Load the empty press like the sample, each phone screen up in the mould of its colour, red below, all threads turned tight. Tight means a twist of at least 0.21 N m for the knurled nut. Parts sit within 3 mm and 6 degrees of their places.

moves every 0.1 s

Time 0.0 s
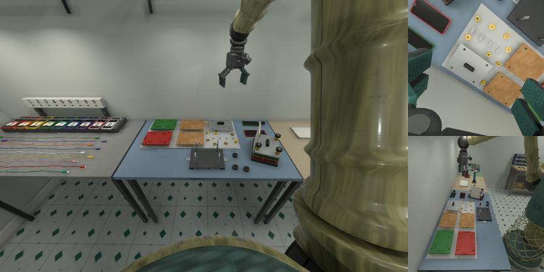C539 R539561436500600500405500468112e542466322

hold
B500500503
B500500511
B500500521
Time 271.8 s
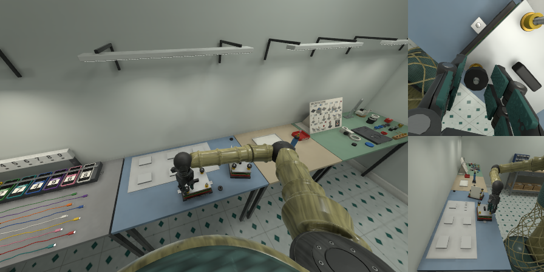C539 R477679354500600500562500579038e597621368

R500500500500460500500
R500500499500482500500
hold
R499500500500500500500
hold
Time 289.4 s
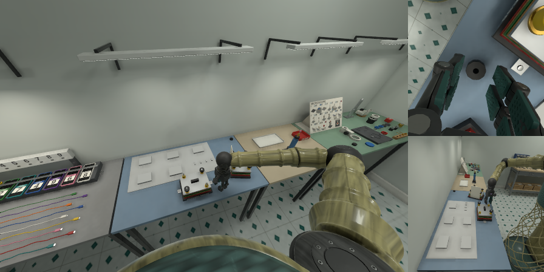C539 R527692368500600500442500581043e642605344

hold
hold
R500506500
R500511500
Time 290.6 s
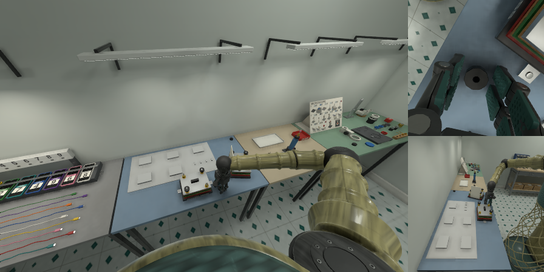C539 R527700368500600500443500582043e640607344

hold
hold
hold
hold
hold
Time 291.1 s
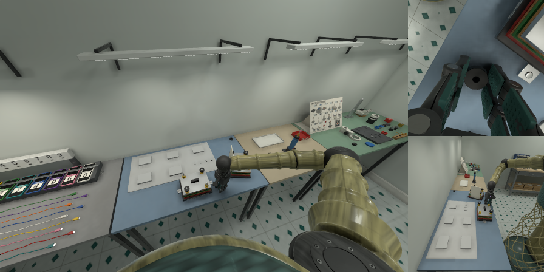C539 R527700368500600500443500582029e640607344

R500491499e501500498
R500482499e503495498
R499472500e504491499
R497465500500498499500e501489502
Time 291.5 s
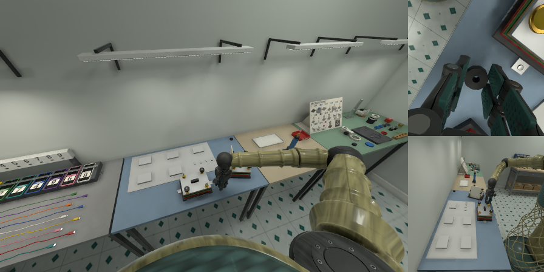C539 R527691368500600500442500582029e642605343

R490459501500489499500e496488507
R480457503500479500500e488489514
R469461506500469500500e477491523
R460468507500460500500e466493530
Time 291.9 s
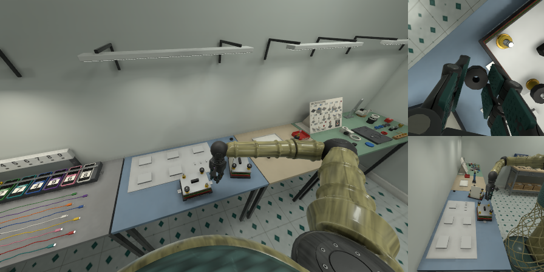C539 R517673370500600500416500554029e637601349

R453480508500452499500e458497534
R450492509500448499500e452501534
R448498510500446500500e451503531
R448501510500445501500e451501528
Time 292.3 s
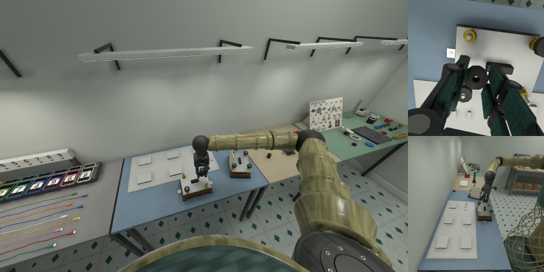C539 R495669374501600500403501477029e617600364

R450502509500447500500e452500525
R452501508501449500500e453499522
R459501507500456501500e461499516
R466500506500464501500e468498512
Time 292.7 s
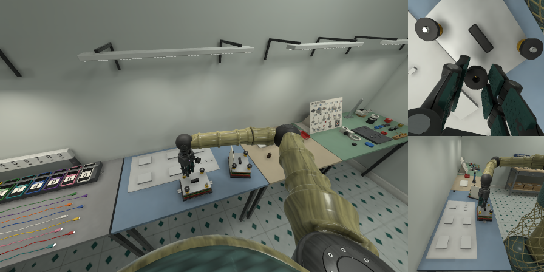C539 R475670377501600499442500418029e597600373

R476500504501474501500e476499508
R484501502501482500500
R492500501500491500500
hold
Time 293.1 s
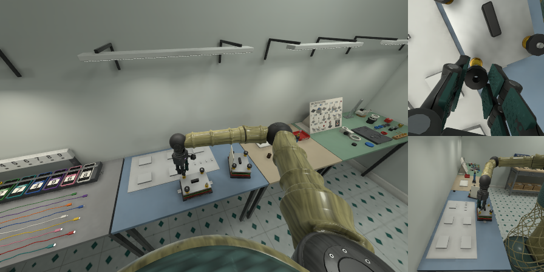C539 R469670378501600500462500407029e589599376

R500500500
hold
hold
hold
R500504499
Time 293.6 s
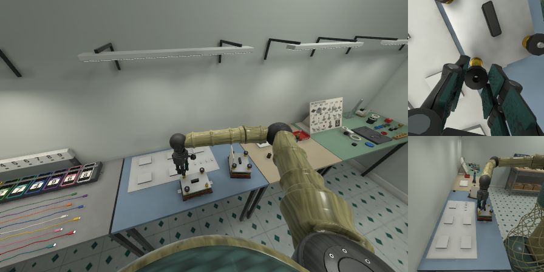C539 R469671378501600500462500407029e589599376

R500509499
R499512500
R499513500
R500511500
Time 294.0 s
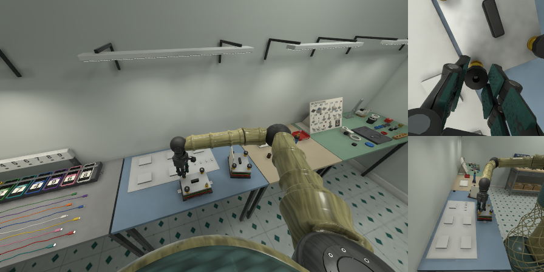C539 R469676378501600500462500407029e588601376

R500508500
R500505500
hold
hold
R499501499500521501500e502507498
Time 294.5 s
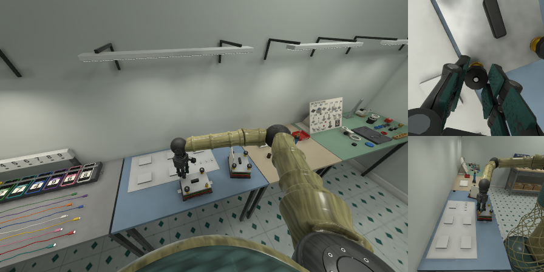C539 R469678378501600500462500407029e588602376

R500501499500542501500e501511497
R500501499500549500500e501512497
R499501499500550500500
R499501499500551501500e502513496
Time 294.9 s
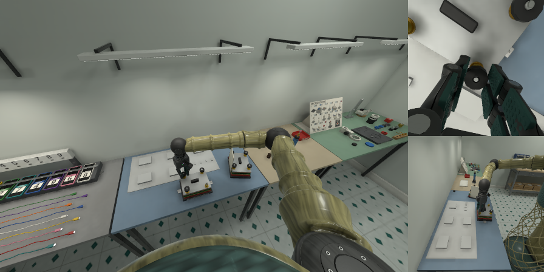C539 R469677378501600500412501453029e588606375

R499501499500552501500
R500501499500552501500e501513496
R499501499500553501500
R499501499500553501500e501515495
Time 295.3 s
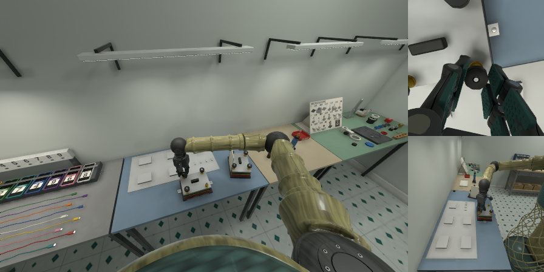C539 R469677378501600500405501530029e589611373

R499501500500552501500
R499501500501552501500e501515495
R499501500501553501500
R499501500501553501500e502516494
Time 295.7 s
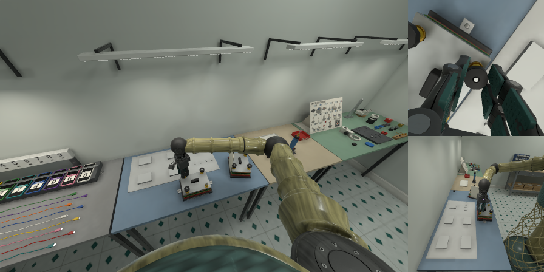C539 R469677378501600500455501589029e589617372

R499501500501552501500
R499501500501552501500e500515494
R499501500501552500500
R499501500500553500500e499516494
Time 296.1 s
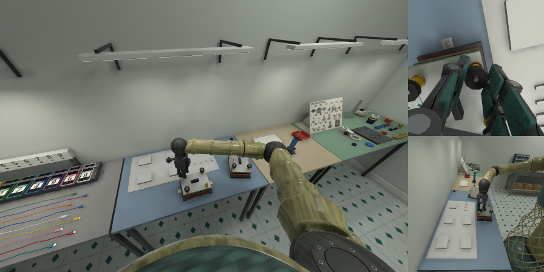C539 R469678378500600500532500595029e589623369

R499500500501553500500
R500500500501553500500e499517493
R500500500500552500500
R500500500500552500500e498517493
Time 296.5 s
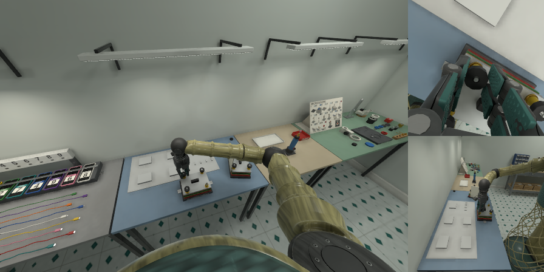C539 R469678378500600500590500543029e589630366

R500500500501552500500
R500500500500551500500e497518491
R500500500500552500500
R500500500501552500500e496519491
